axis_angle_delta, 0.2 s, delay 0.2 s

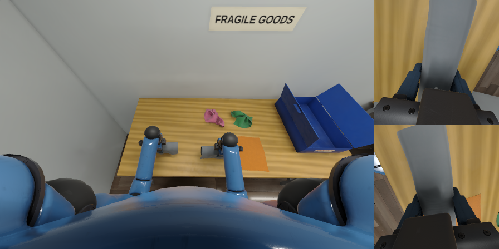R 380 -202 134, 12 0 -99, 99 -3 12, 56. L 412 172 124, 7 -1 -100, -100 -3 -7, 55. Base. Head 0 58. Camera 100 0 902, 53 0 -85, 0 -100 0

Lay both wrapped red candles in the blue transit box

right position: -2.1 -5.9 0.7; rotation: -0.24 -0.95 0.18 1.6; gripper: 4.5
left position: -3.0 0.0 1.5; rotation: 0.10 -0.92 -0.38 3.8; gripper: 4.5
base: 0.0 0.0 0.0
